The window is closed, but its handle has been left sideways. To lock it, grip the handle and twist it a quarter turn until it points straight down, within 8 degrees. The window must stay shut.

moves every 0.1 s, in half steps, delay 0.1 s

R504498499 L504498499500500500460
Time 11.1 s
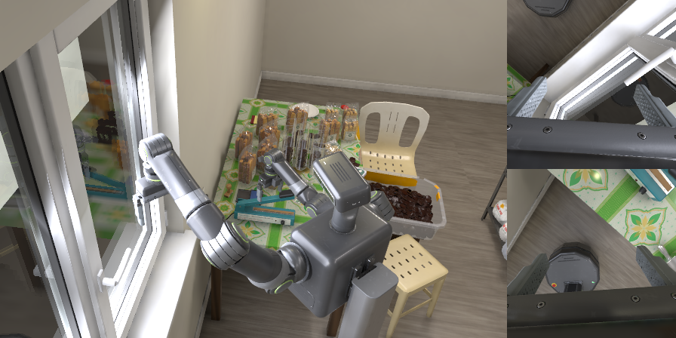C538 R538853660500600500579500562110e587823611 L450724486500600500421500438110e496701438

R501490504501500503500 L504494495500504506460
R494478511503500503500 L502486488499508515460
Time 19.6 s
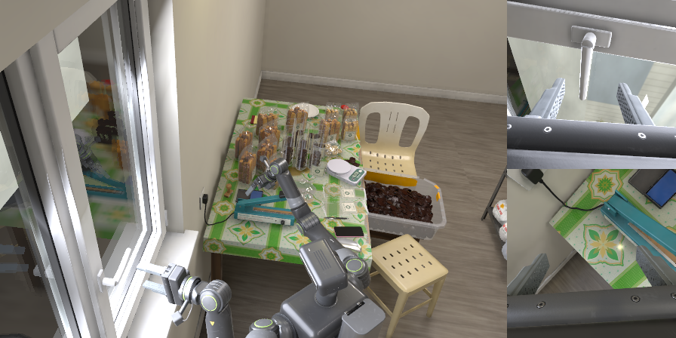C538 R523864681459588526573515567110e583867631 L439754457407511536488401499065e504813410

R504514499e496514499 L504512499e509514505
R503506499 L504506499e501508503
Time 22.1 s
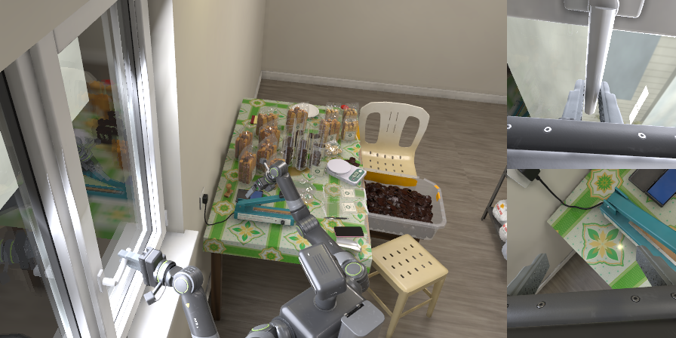C538 R523867681459587526573515567110e582870631 L420758477409506540494400500016e498811418

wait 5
L507498498
L509496497
hold
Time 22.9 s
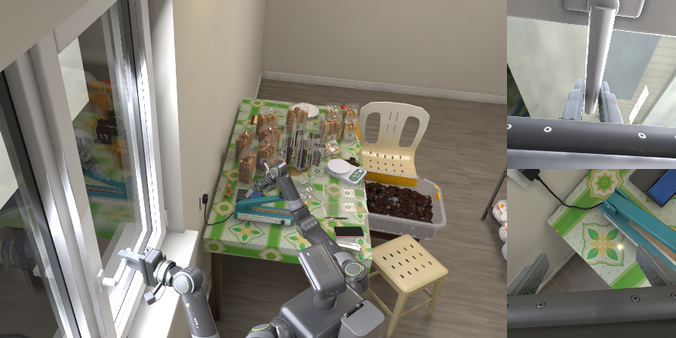C538 R523867681459588526573515567110e582870631 L420758477409506540494400500016e498811418

hold
L497510497491500503500
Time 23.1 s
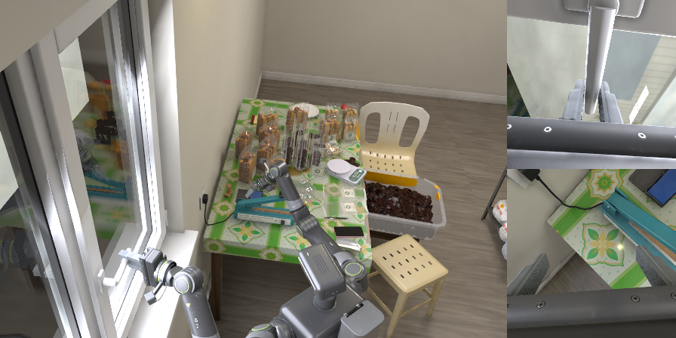C538 R523867681459588526573515567110e582870631 L420758477409506540494400500016e498811418

L491524497480500504500
L487542494466500501500
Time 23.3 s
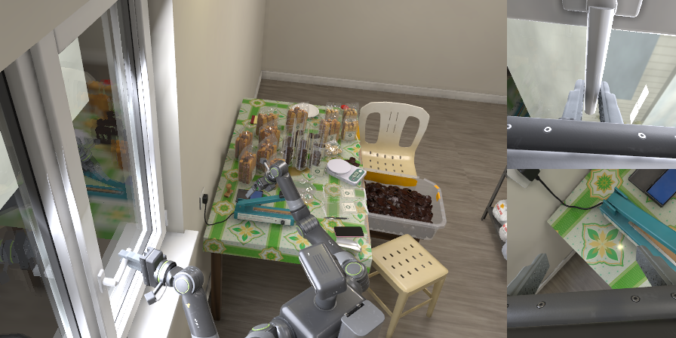C538 R523867681459587526573515567110e582870631 L420758477408504540497400503017e497812417

R497500497 L489558490458500499500
L488560485456500498500
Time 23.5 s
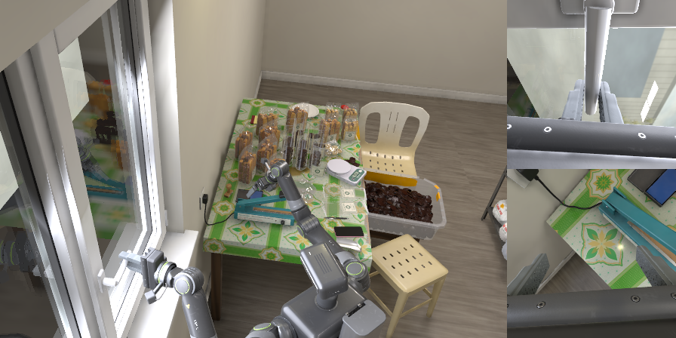C538 R524867682459587525573515567110e583870631 L420762477408508539499402519017e493816417

L487556481454500498500
L487552477457500496500
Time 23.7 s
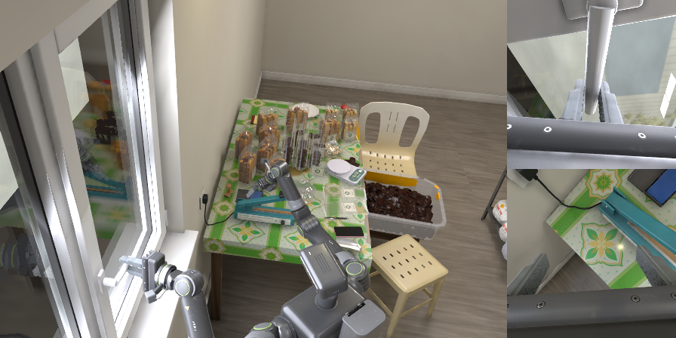C538 R524867682459587525573515567110e583870631 L420764476408511537501405530017e492817416

L488548473459498497500
L487546468459498497500
